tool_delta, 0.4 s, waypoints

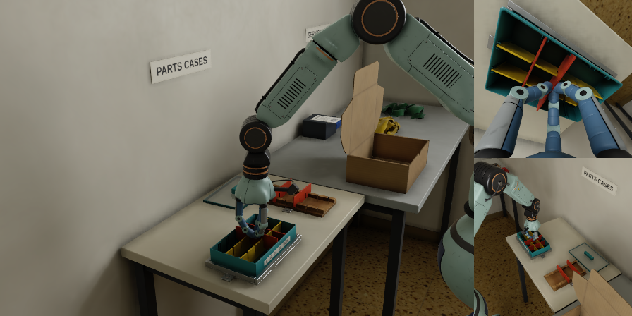R 27 567 982, -3 100 -2, -54 -3 -84, 0, tips 0 -9 146, 6 4 146, -4 4 146. Base. Camera 626, -1 35 93, 100 3 0

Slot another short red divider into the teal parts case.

R500500510500500500531t500524483i471482473m530482472 B500500500
